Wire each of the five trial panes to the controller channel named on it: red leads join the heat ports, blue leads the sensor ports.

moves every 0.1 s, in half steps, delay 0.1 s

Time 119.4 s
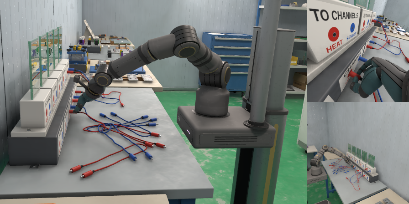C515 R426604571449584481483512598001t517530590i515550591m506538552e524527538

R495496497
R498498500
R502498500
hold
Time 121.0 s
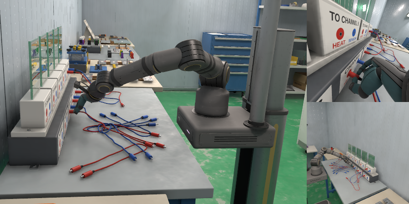C515 R427602571447584494484497599005t517527590i515553592m506538552e529536529

R539444510498530502500m500498506
R562432518498550502500t498498500m500499506
R580432526498566500500m500500505
R593452533498580500500t499500500m500501504
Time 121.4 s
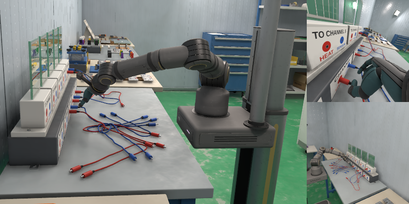C515 R436592574446584505507498600011t515522590i514557592m506536559e535535527

R597480535498588500500
R592516538498588500500m500500502
R580546538500586500500
R560562534500572500500
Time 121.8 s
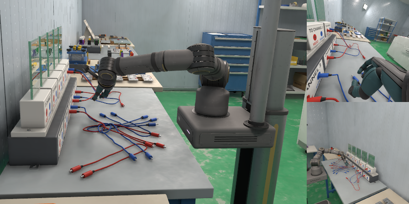C515 R449591579452584526547500588011t515522590i514557592m506536562e537539525

R539566527500558500500
R522554521500538500500
R509536514500524500500
hold
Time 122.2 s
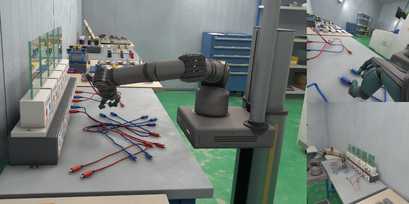C515 R456601584462584540572500569011t515522590i514557592m506536562e531546525

hold
hold
hold
R489510512
R481520520500498500500
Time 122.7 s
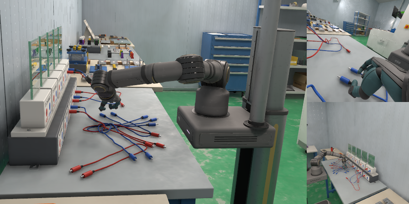C515 R456602584464584541574500567011t515522590i514557592m506536562e529547526

R476538527
R476550525
R484548519498498500500
R489538512
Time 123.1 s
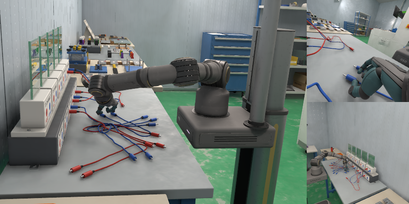C515 R453608588463584541574500567011t515522590i514557592m506536562e525550528

R497522505
hold
hold
Rt500503500i500497500
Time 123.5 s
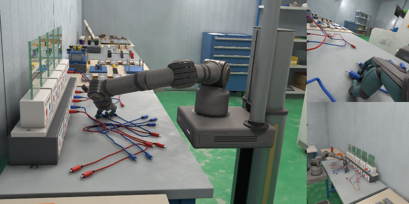C515 R452612589463584540574500568011t515522590i514557591m506536562e523552529

Rt500505500i501495500
hold
Ri501495500
Ri500495500
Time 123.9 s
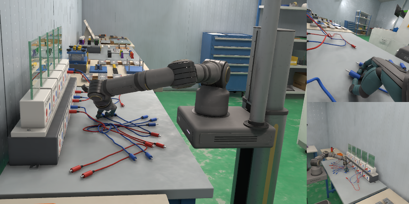C515 R452612589463584540573500568005t515526590i515552591m506536562e523552529

Ri500495500
Rt499499499i500499499
Rt500503498i501496498m500500498
Rt500507496i501493496m500500497
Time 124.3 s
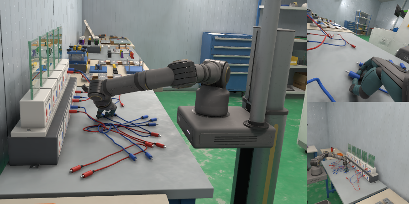C515 R452612589463584540573500568003t515526590i515549591m506536562e523552529

Ri501494497
Rt501505499i501496499m500500497
Rt501503500m500500497
hold
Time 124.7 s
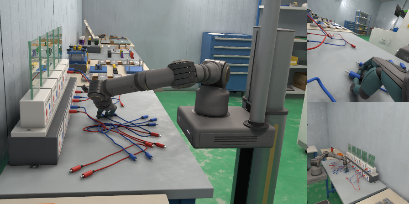C515 R452612589463584540573500568002t515527589i516548591m506536559e523552529

Rm500500497
hold
hold
R500490500500496500500t500506498i500494497m500501498
R501476496500492500500t501507497i501494496
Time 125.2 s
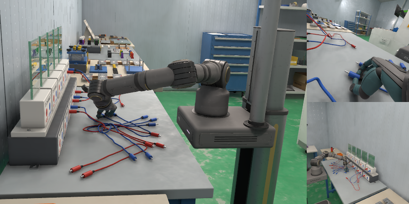C515 R452612589463584540573500568002t515527590i516548592m506536555e523552528

R499454484500482500500t501508497i502492496
R499434467498470500500m500501499
R494424443498456498500
R488422422497444495500i500493496
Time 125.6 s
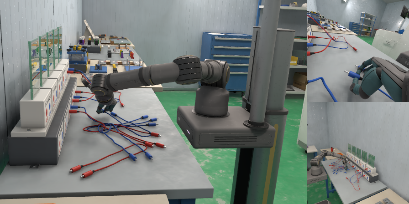C515 R452605585459584535565500576002t515528590i517548592m506538553e527548527

R480436404497436493500
R472456392497432493500
R463486388497430493500
R455510388499432494500
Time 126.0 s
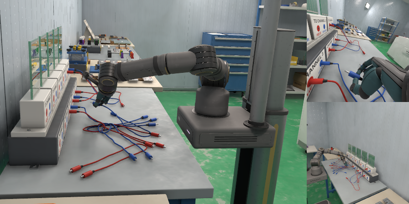C515 R448595569453586518535500594002t515528590i516548591m506538553e538539524

R448532401499438496500
R445542416499446496500t501509496i501492496
R449542442498458498500t501511496i501490495
R455536464498470498500t502512494i502489493
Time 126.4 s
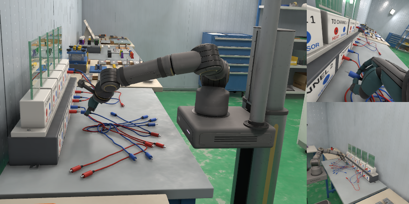C515 R440600552452588501501500600002t515528590i516548592m506538553e540538523

R467524483498482500500t503513493i503487492
R479514493t502512494i502488493
Rt501507497i501492496m500500499
R496500501500498500500
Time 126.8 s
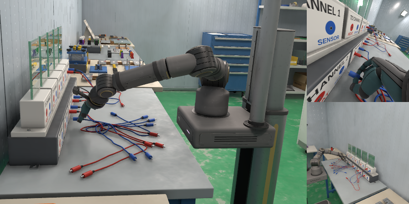C515 R435604548453588496491500600002t515528590i517548592m506538553e537540524

hold
hold
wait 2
R496500501501500496500
R492498500502500492500
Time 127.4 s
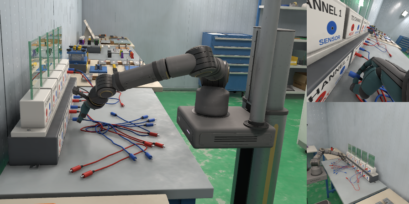C515 R435604548453588495490500600002t515528590i515548592m506538552e536540524

R486498499
R484498499499500494500
R486500499
R490500500
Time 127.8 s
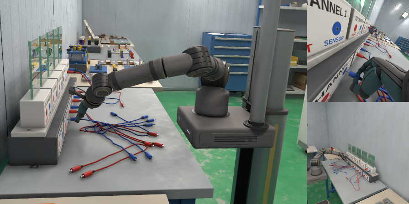C515 R433604548456590496490500600002t515528590i515548592m506538552e534541525

Ri502491495
Rt502510496i502490494
Rt502511495i502488492
Rt503513494i503487491
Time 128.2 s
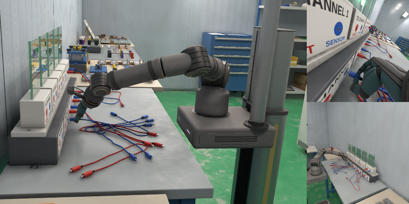C515 R432604548457590496490500600002t515528590i515548592m506538552e533541526

Rt503514493i503486490
Rt503516492i502484489
R492500500490502500500t503518490i503483488
R482500498468502495500i504483488
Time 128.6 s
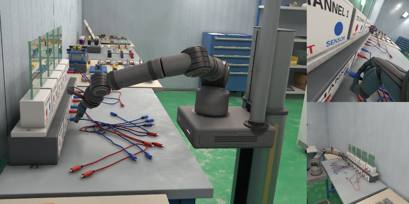C515 R432604548457590496490500600001t515528590i516547591m506538552e533541526

R478500497448502493500
R478500499436502492500
R484498499456500495500
R486498497498500502500e494508499
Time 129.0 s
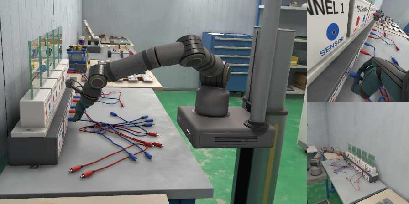C515 R431604547460587471493529595001t513529589i516548591m506538552e527531533

R487498495538498506500
R487498495561500509500
R487498495
R486500497506500501500
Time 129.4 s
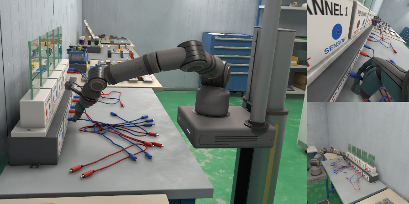C515 R430604548458590488492509599001t512529589i515548591m506538552e529537529

R486500499464498496500
R486500499438498493500
Rt507518491
R486498497494500499500
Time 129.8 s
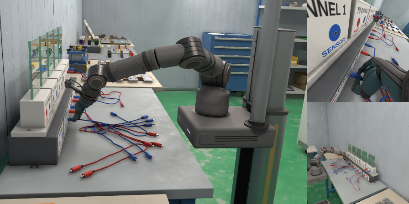C515 R430604547459588474492525597001t512529589i516548591m506538552e528535531

R485498495536500506500t505517490
R485500495561500509500
R485500495559498509500
R489498495540498507500
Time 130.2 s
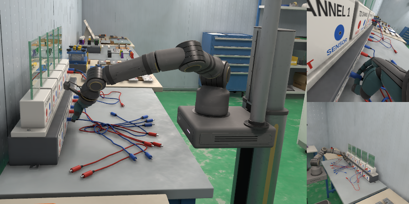C515 R429604547457590488492509599001t512529589i515548591m506538552e528537529

R493498496
R498500500
R500500500
hold
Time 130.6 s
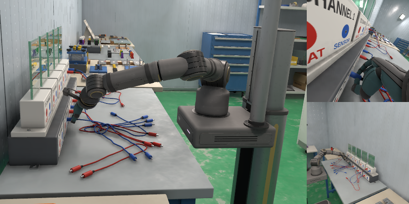C515 R429604548455590499492497600001t512529589i515548591m506538552e530544526

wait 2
Rt503514493i503486492
R500500500t501505498i501495498
Rt500499500i500499500
R500498500t500499500i500501500
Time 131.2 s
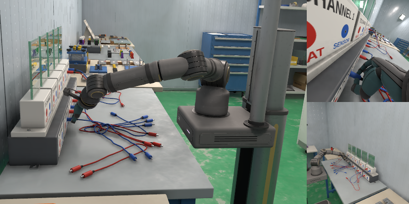C515 R429604548455590499492497600002t513529590i515548592m506538552e530544526

R502490500500502500500t500498499i500501499
R507478504500506500500t500498500i500502499
R518454512500514500500t500494500i499506499m500499502
R532432523500522502500t501495501i499507500m500499505
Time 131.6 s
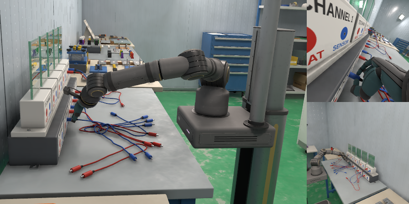C515 R430602547455590500493497600006t512526589i515551591m506538552e531543526

R548414541499532504500t501497501m500499507
R563404557499540504500t502500501m500499506
R578410576499548506500m500500505
R587424589499554506500e540472496
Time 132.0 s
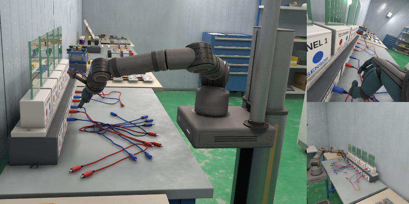C515 R438588554454589507511497599012t514522590i514557591m506536559e535537526

R593454600500560508500e534488493
R594486604502564509500m500500501
R590524605502564509500
R583554600503562507500i500499500
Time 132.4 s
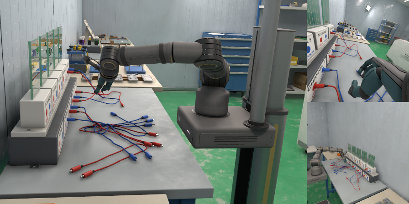C515 R453581570455586522542499591012t514522591i514557591m506537562e542534525

R572578591503556507500
R558590580503550505500
R540586562503540503500
R525576546502530502500
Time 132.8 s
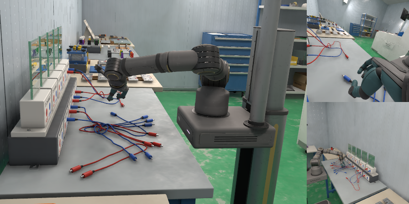C515 R465593585461584536568500573011t514522591i514556591m506537562e540539523

R512554529500520500500
R504532517500512500500
hold
hold
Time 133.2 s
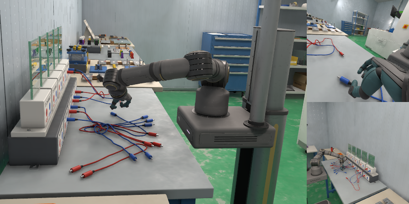C515 R467602590465584541576500565011t514522591i514556591m506537562e535544524

hold
hold
R490510510
R481520520
R476538527
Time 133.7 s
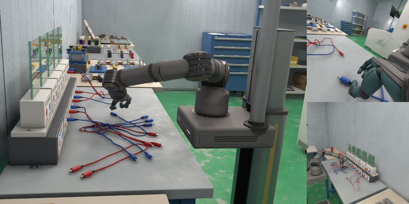C515 R466603590465584542576500565011t514522591i514556591m506537562e534544524

R476550527
R484548519
R489538512
hold
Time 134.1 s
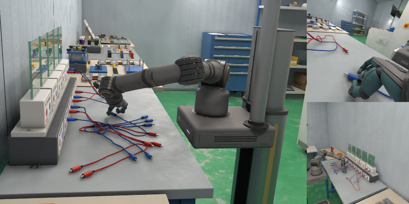C515 R463610594465584542576500564011t514522591i514556591m506537562e529548526

R498510502
hold
Rt500502500i500498500
R500502502t500504500i501495500
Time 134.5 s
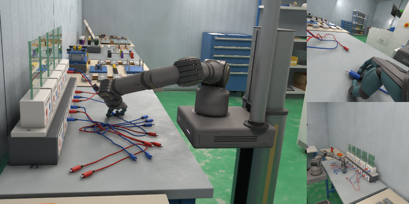C515 R462612594465584542576500565011t515523590i514556591m506537562e528549526

hold
Rt500504500i501495500
Ri500495500
Ri500495500
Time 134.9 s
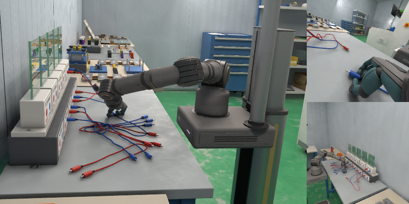C515 R462612594465584541576500565004t515526590i515551591m506537562e528549526

Rt499499500i499500500
Rt500501498i501497498
Rt500506497i501494497m500500497
Rt501509496i502492495
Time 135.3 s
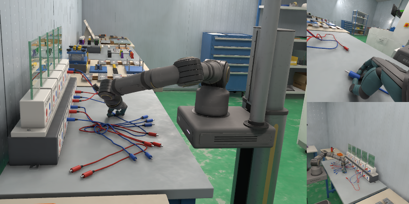C515 R463612594465584541576500565003t515526590i515549591m506537562e528549526

Rt500505498i501496498
Rt500503499i501497499m500500497
hold
Ri500496499m500500497
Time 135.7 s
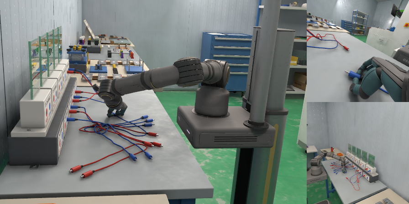C515 R463612594465584541576500565002t515527589i516548591m506537558e528550526

Rm500500497
hold
Rt500504499m500500498
R500494502500498500500t500508497i501493496m500501499
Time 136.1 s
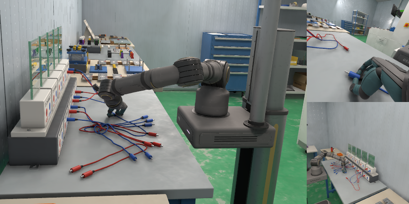C515 R463612594465584541576500565002t515527590i515548591m506537555e528550526

R497484503500494500500t501512495i502489494
R490462510500486500500t501511495i502490494m500501499
R479438522500478500500t501506498i501493497
R465416537498470500500
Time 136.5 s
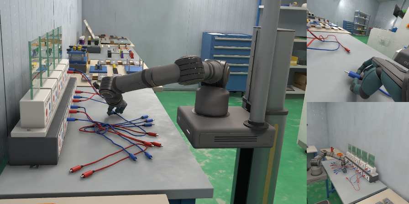C515 R462609595463584540573500568002t515528590i516548591m506538553e529548526

R450400551498462498500
R435394564498454498500
R425396572498450498500t501508496i502492495
R416406578498446498500t501510495i502490494
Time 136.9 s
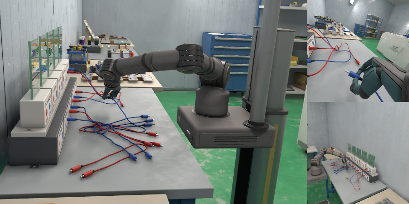C515 R453593603457585530557500582002t515528590i515548592m506538553e528539529

R406418582499444496500t501512494i502489493
R398434584499442496500t502513493i502488492
R392452583499442496500t502514493i503486491
R389470578498444498500t502515492
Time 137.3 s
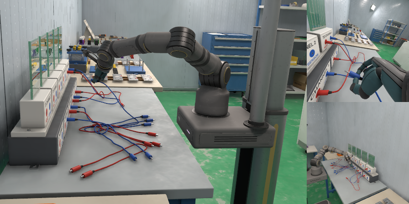C515 R438580615452587515529500596002t515528590i516548591m506538553e522528540

R391488566500446498500t502516492i503485491
R403502551500454500500
R421510532500464500500
R443514518500476502500
